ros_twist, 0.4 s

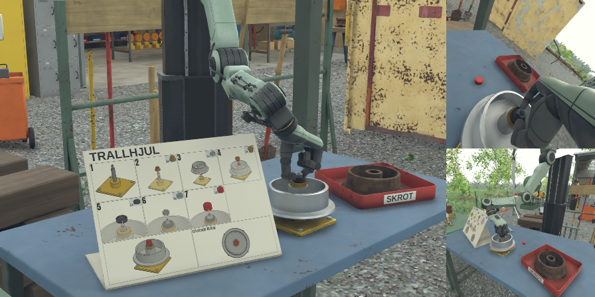R 594 104 124, 0 4 -100, -36 93 4, 13, tips 20 33 130, 23 77 131, 8 54 76, -13 51 68. Base. Camera 2029 -529 614, -93 27 -25, 28 96 0

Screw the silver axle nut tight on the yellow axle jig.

twist: {linear: {x: -0.004, y: 0.003, z: 0.002}, angular: {x: 0.02, y: -0.01, z: 1.00}}
gripper: {position: 0.012}
thumb: {thumb_x: 0.000, thumb_y: 0.000, thumb_z: 0.000}
index: {index_x: 0.000, index_y: 0.003, index_z: -0.001}
middle: {middle_x: 0.000, middle_y: 0.000, middle_z: 0.000}
ring: {ring_x: 0.000, ring_y: 0.000, ring_z: 0.000}
cmd_vel: {linear: {x: 0.000, y: 0.000}, angular: {z: 0.000}}
